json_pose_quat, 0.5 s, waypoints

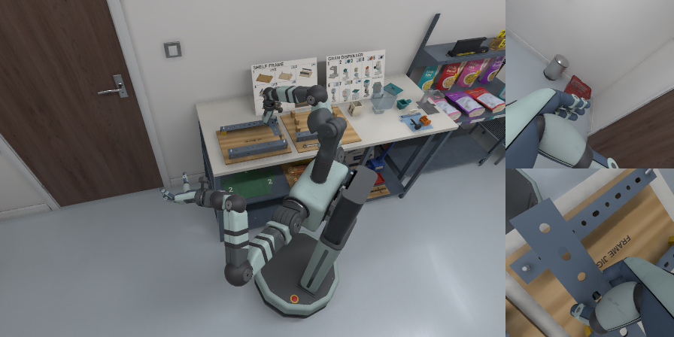R 436 -322 951, -44 -49 -75, 48 58 -66, 6, tips 13 27 103, 17 45 104, 4 46 105, -10 42 102. L 463 396 1181, 93 -38 -5, -34 -88 34, 81, tips 13 10 103, 18 -89 104, 3 -89 105, -11 -90 102. Base. Camera -112 813 2081, 32 -55 -77, -83 -55 4
{"right": {"position": [0.436, -0.322, 0.951], "rotation": [0.130, -0.322, -0.879, 0.327], "gripper": 0.006, "thumb": [0.013, 0.027, 0.103], "index": [0.017, 0.045, 0.104], "middle": [0.004, 0.046, 0.105], "ring": [-0.010, 0.042, 0.102]}, "left": {"position": [0.463, 0.396, 1.181], "rotation": [0.247, 0.723, -0.016, 0.645], "gripper": 0.081, "thumb": [0.013, 0.010, 0.103], "index": [0.018, -0.089, 0.104], "middle": [0.003, -0.089, 0.105], "ring": [-0.011, -0.090, 0.102]}, "base": [0.000, 0.000, 0.000]}

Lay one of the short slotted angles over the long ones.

{"right": {"position": [0.417, -0.365, 0.921], "rotation": [0.074, -0.317, -0.885, 0.332], "gripper": 0.000, "thumb": [0.014, 0.055, 0.090], "index": [0.017, 0.037, 0.101], "middle": [0.004, 0.036, 0.100], "ring": [-0.010, 0.039, 0.101]}, "left": {"rotation": [0.251, 0.723, -0.020, 0.643]}}
